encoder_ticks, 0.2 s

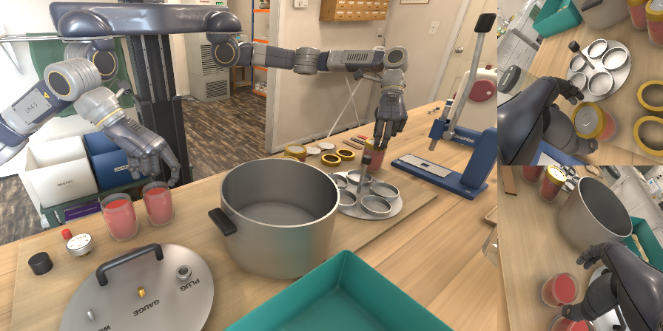R joints 63 64 -68 114 75 -82 -4, 439 -179 134, -1 -1 -100, 70 72 -1, 72, tips 15 4 125, 24 90 125, 6 90 125, -10 40 66, -21 39 59. L joints 58 84 -75 40 109 -82 -70, 570 461 113, -1 1 -100, -65 76 2, 68, tips 15 -5 125, 24 -88 125, 7 -88 126, -10 -40 65, -22 -40 57. Torso joints 591. Base. Camera 966 -279 450, -72 48 -50, 55 83 0
2761,2776,1272,3340,2899,1109,2002,72,15,4,125,24,90,125,6,90,125,-10,40,66,-21,39,59,2712,3002,1191,2508,3283,1118,1251,68,15,-5,125,24,-88,125,7,-88,126,-10,-40,65,-22,-40,57,591,0,0,2048

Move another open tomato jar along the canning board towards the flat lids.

2763,2775,1272,3340,2900,1109,2000,72,15,4,125,24,90,125,6,91,125,-10,40,66,-21,39,59,2712,3002,1191,2508,3283,1118,1251,68,15,-5,125,24,-88,125,7,-88,126,-10,-40,66,-21,-40,58,591,0,0,2048
